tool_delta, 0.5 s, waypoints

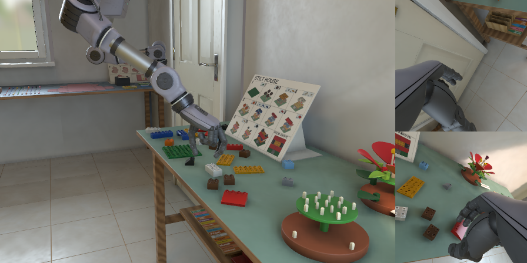R 23 305 918, 0 100 1, 99 0 -15, 43, tips 15 18 125, 23 76 126, 5 76 126, -11 40 66, -27 38 59. L -209 277 1929, -50 85 20, -87 -48 -14, 96, tips 15 12 123, 26 -105 124, 5 -106 125, -16 -106 122, -39 -101 104. Base. Camera 428, 0 26 97, 100 0 0

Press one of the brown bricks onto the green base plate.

R500502552500499503500t499500499i500499500m500500500r500500500l500500500 L500499500501501500500l500499499 B500500500
